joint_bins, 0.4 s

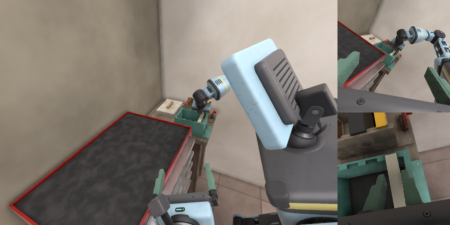R joints -9 119 26 114 -99 91 136, 436 -506 948, -5 -56 -83, -100 9 0, 26. L joints 72 72 -18 131 -42 41 -19, 401 171 1183, 22 -97 -7, -93 -23 28, 110. Torso joints 379. Base. Camera 352 419 1523, 28 -80 -53, -95 -33 -2

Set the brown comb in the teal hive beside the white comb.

128 132 131 82 129 124 84 83 129 128 128 128 128 128 129 255 127 128 128 128
